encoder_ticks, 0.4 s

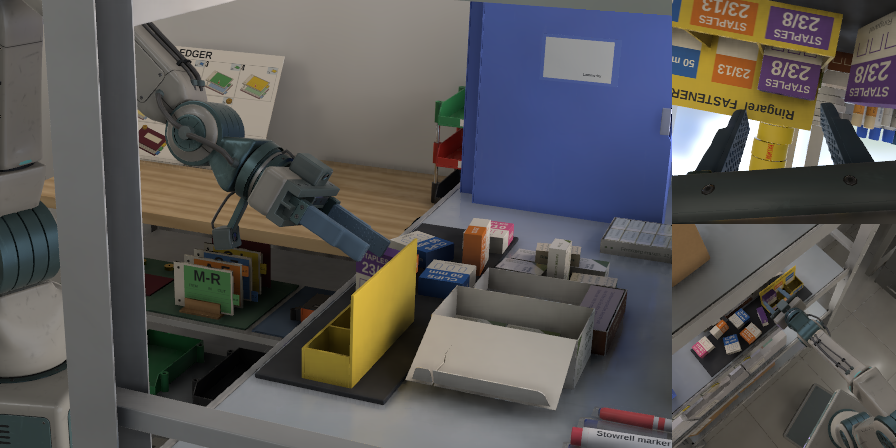R joints 35 0 9 127 -18 -12 -1, 555 -222 95, 85 -33 -41, 24 93 -26, 59. Torso joints 553. Base. Camera 663 -1321 498, -12 94 -33, 99 13 2
2448,2043,2155,3489,1841,1908,2040,59,553,0,0,2048

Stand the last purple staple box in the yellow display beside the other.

2420,2040,2153,3424,1888,2054,1949,59,553,0,0,2048
